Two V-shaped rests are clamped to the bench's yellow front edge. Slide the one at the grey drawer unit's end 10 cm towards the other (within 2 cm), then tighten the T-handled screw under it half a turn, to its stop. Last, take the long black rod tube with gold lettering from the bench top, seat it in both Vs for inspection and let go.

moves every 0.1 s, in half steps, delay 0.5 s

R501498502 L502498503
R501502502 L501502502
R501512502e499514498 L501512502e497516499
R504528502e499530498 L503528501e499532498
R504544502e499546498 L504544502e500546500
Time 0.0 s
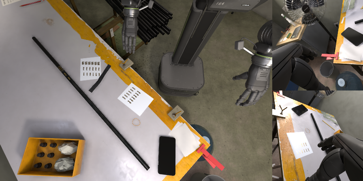C568 R496632365500600500490500401081t513490603i518589604m503590605r489590602l476588586e510535438 L590619299500600500510500599080t513510603i518411604m503410605r489410602l476412586e665561344

R503556501e496554493 L504558502e499556498
R501562502e493558493 L504562502e499558498
R501558502e494556495 L501558502e499558498
R502552503e498554497 L501552502e497554499
R502548503e499552498 L502550503e497552499
R504548502e499552498 L504550502e498552501
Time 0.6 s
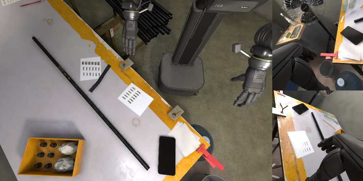C568 R496637365500600500490500401081t513490603i518589604m503590605r489590602l476588586e510539438 L590624299500600500510500599080t513510603i518411604m503410605r489410602l476412586e665565344

R503548501e499552498 L504548502e500552500
R503550501e499552498 L503550501e497554499
R501548502e501552497 L501548502e497552499
R501550502e499552498 L501550502e497554499
R501548502e500552500 L501548502e498552501
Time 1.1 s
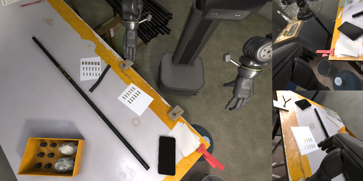C568 R496649365500600500490500401081t513490603i518589604m503590605r489590602l476588586e509551437 L590636299500600500510500599080t513510603i518411604m503410605r489410602l476412586e665577344

R502540503e504550502 L504540502e498550501
R502526503e508536504 L504526502e499538503
hold
L501502502
hold
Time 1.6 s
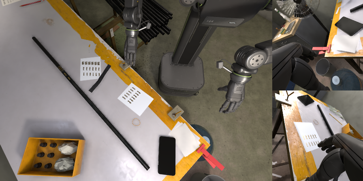C568 R496660365500600500490500401081t513490603i518589604m503590605r489590602l476588586e509562437 L590647299500600500510500599080t513510603i518411604m503410605r489410602l476412586e665588344

hold
hold
hold
R507504488503496493500t500501500i500499500m500499500r500499500l500499500 L497508502501500502500
R513508472506490484500t500502501i500498501m500497500r500497500l500498501 L492516503502500503500
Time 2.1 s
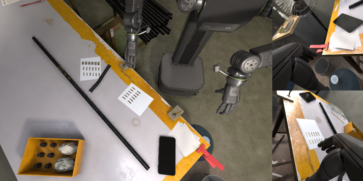C568 R496666365500600500490500401081t513490603i518589604m503590605r489590602l476588586e511569438 L591653299500600500510500599080t513510603i518411604m503410605r489410602l476412586e665595344

R523516453511484473500t500512503i500493502m500495500 L487522502503502505500
R534522440514480467500t500504501i500496501m500498500r500498500 L484524501506502505500
R548526431514476464500t500503501i500499500r500498500l500498501e442566443 L482528502506502505500
R562528427510476462500t500508501i500497501m500498500r500495500l500496502 L479530502506502505500
R578532426505478461500t500501500i500497500m500495500l500499501 L478534503506502508500
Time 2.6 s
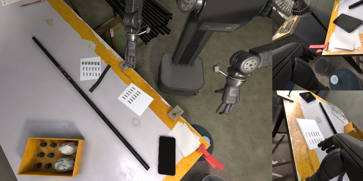C568 R496666365501600500490500400081t513490603i518589604m503589605r489590602l476587586e510569438 L590653299500600500510500599080t513510603i518411604m503410605r489410602l476412586e665595344

R590538427499480460500t500509501i500494501m500497500r500495500l500497502 L475538502507502507500
R598538434491486458500t500496499i500503499r500498500l501495502 L475540502508502509500
R596536445484492458500t500499499i500501498m500495500r500495500l501496502 L474540501508502509500
R585528462476502458500i500498498r500495500l500498501 L472540502508502509500
R574522477473508460500t500503499m500493500r500495500l500495502 L473538504507502507500
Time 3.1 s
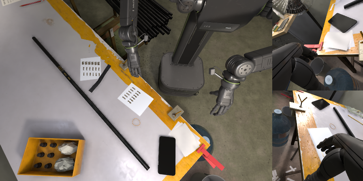C568 R504671352523597512507511401074t513498606i518584606m503586605r490585602l476584588e500580427 L586659299497600504511496599080t513510603i518411604m503410605r489410602l476412586e663599343

R562516492471512461500t500507499i500494499m500495500r500495500l500496501 L473540504507502507500
R553512503470516463500t500505500m500495500r500495500l500496501 L475538502506502508500
R547510512468518464500t500504500i500495500m500495500r500495500l500495500 L477538501507500507500
R542510520471520464500t500505500i500495500m500495500r500495500l500494500 L479532502506500508500
R537514526475522466500t500504500i500495500m500495500r500496500 L482528502506500505500
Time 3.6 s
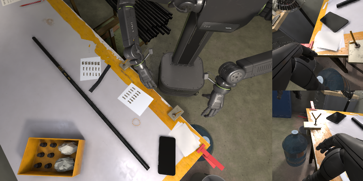C568 R524679338550586510519501402066t513500605i517578606m503579605r490577602l477580590e490601419 L580667299491599510513491599080t513510603i518411604m503410605r489410602l476412586e659606341

R526518531479524469500t500504500i500497500 L486524500504502507500
R517520529483524475500t500510499i500495499m500497499 L487520502503502505500
R511516524488522479500t501520497i500489499m500494499 L488518503503502505500
R507510514t500502500i500499500m500499500 L492512503
Rt500493501i500505501m500501501
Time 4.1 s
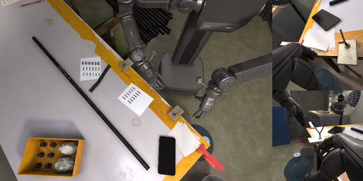C568 R536681338572569486505476403050t513507605i517570605m503571605r490570602l477571592e486621428 L574676300486598516515486598080t513510603i518411604m503410605r489410602l476412586e654613341

hold
Ri500503500
Rm500501500
hold
hold
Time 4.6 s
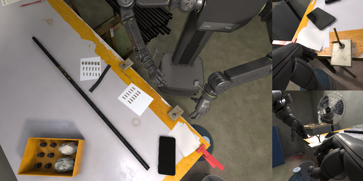C568 R540684342579552468485466407028t513522603i517560605m504564604r490568602l477569591e486624430 L571680300483597519516484597080t513510603i518411604m503410605r489410602l476412586e652617340

R502498503 L504498502
hold
L504496502
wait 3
R506504508497508492500 L499512506
R510514515495514486500 L495528511e493526500
R515528522493524478500 L488546518e490548500
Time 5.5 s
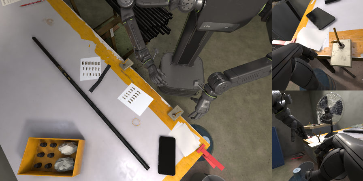C568 R540684342579551467484466407042t513512605i517567605m503567605r490568602l477569591e486624430 L571681300483597519517483597080t513510603i518411604m503410605r489410602l476412586e652617340

R517540525494530473500 L482554524e487568502
R517550522496534469500 L472542534e482562505
R518556516498534468500 L463526545e474552508
R519560506499534467500 L457510554e471542510
R518564498499534467500 L453502556e468548514
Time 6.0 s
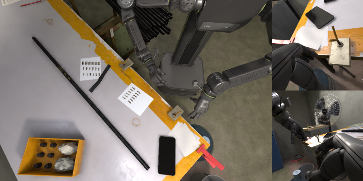C568 R541685344580547462477465409042t513512605i517567605m503567605r490568602l477569591e486625430 L570683301483597519516483597080t513510603i518411604m503410605r489410602l476412586e652618340

R516566484502534467500 L449500561e465544516
R514568471502534467500 L449500561i503504502e461530517
R510568454500534468500 L449500561i503505502e454516517
R503566440499536470500 L453500559
R493560425499538470500 L459500550i504506502
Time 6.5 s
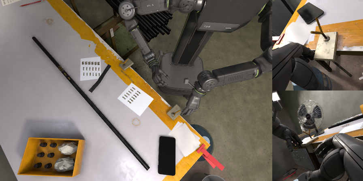C568 R544695346578529444451471418042t513512605i517567605m503567605r490567602l477569591e488639429 L564690307483597519516484597080t513510603i516408603m503410605r489410602l476412586e648630341

R484554416500536471500 L468500541i504506502
R480542424500532476500 L479500526
R480530439501524480500 Li503505502
R486516461
R492504481501508494500
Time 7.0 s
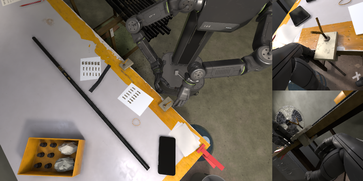C568 R546709338566511426427486433042t513512605i517567605m503567605r490567602l477569591e497662427 L554690319483597519516484597080t513510603i516409603m503410605r489410602l476412586e641635345

R498498494
hold
Li501504501
R500498500
R492494491
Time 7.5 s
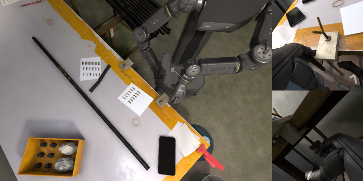C568 R542718323550500413413500450043t513512605i517567605m503567605r490567602l477569591e507676421 L550690324483597519516484597080t513510603i519411604m503410605r489410602l476412586e637636346

R482490481
R477490477
R477492480 Li500504501
R478496486500496500500 Li500505501
R482496491500494500500 Li500506502
R483498492498492501500 Li500507502
